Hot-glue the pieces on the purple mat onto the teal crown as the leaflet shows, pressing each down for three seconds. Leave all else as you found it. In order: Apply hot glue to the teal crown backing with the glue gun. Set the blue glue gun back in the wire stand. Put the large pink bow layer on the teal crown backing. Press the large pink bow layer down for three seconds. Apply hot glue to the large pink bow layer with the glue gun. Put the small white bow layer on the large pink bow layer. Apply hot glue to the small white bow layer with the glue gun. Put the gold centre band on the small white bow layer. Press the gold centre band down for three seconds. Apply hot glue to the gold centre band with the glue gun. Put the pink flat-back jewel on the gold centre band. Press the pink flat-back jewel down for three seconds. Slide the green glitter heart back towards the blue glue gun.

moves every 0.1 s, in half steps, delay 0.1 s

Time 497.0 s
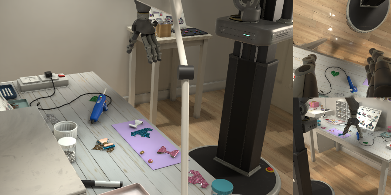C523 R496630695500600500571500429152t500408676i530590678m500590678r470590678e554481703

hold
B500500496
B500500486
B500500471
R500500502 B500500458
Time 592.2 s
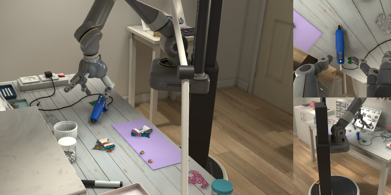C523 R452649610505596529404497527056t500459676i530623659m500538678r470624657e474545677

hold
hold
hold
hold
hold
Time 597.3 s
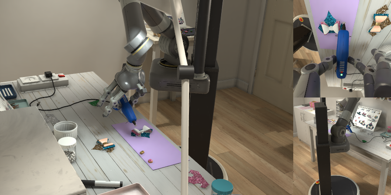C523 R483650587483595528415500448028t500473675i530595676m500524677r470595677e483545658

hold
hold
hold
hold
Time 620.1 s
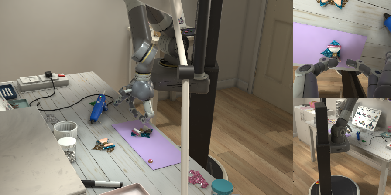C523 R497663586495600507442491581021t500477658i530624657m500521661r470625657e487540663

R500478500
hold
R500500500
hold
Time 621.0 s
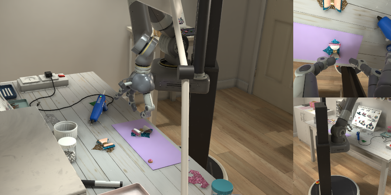C523 R497657586495600507442491581051t500463670i530624657m500538673r470625657e488538665

Rt500458502
Rt500474496m500525497
Rt500488497
hold
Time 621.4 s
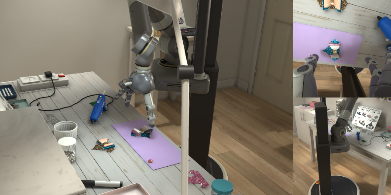C523 R497657586495600507442491581152t500411677i530624657m500586679r470625657e488538665

R498498502502502500500t500502499m500497499
R484488510508510498500t500511500m500488500
R467476520511520495500t500511500m500488500
R457470526515528493500t500511500m500489500
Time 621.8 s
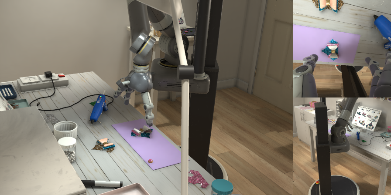C523 R494655587497599511446489583143t500415676i530624657m500581678r470625657e488539665

R453468529518530490500t500508500m500489500
R451474529520532487500t500507500m500489500
R448482532520534487500t500506499m500489500
R444488535519534485500t500506499m500489500e463524500
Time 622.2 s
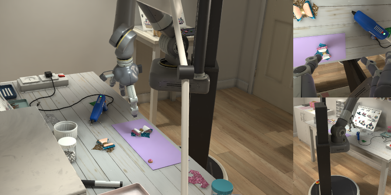C523 R484649594509597523467481592120t500425677i530624657m500568678r470625657e485539667

R444490535519534483500t500507499m500489500e460528503
R443494537519536483500t500508500m500489500e462528502
R445496537519536483500t500509500m500488500e460530503
R445498537516536482500t500509500m500488500
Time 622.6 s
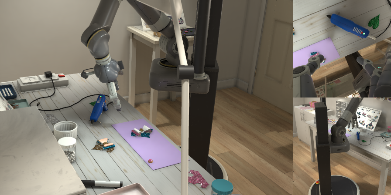C523 R472647602529591531490470595099t500432676i530624657m500555678r470625657e478544668

R443502537516536480500t500509500m500488500
R443504537514536478500t500509500m500495500
R443506537514534478500t500510500m500495500
R443506539512534479500t500510500m500497500
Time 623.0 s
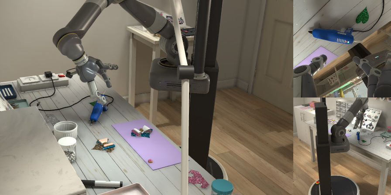C523 R460647611551581530511460591078t500442676i530624657m500544678r470625657e468552670

R445510539510536479500t500509500
R445516539509536477500m500499500e453550527
R447520538507534478500t500505499i500499501m500490498r500499501e449556530
R449526536505532478500t500503500i500501499m500499500r500500499
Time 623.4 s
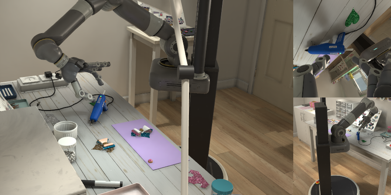C523 R448649619571569518527450582067t500451676i530624657m500541678r470625657e459561675

R455530535503530479500t500505500
R459530530504526483500t500504500i500501500m500498500r500500499
R468526523503522487500t500504500m500502500r500505496
R485514514500512492500r500505496
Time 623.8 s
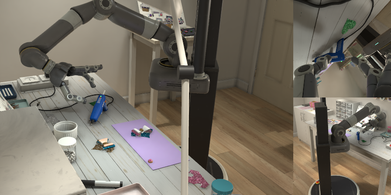C523 R438655626582557504537443573059t500455676i530625657m500538678r470620661e450573681

R495504505
hold
hold
hold
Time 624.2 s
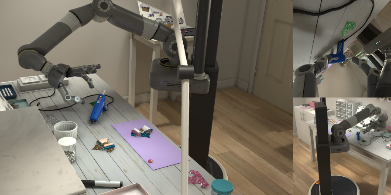C523 R437656627584555501537442572060t500457676i530624657m500540678r470625657e448576683

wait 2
R514512497
R527524494
R533532493500502500500
R533532493
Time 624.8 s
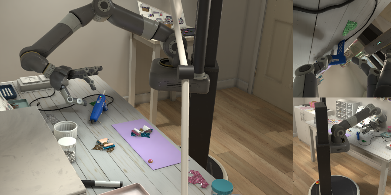C523 R440659626584555501537442572060t500457676i530624657m500540678r470625657e448575683

R531530493
R529524493e501498504
R523516495e501496506
R520508496e503494503
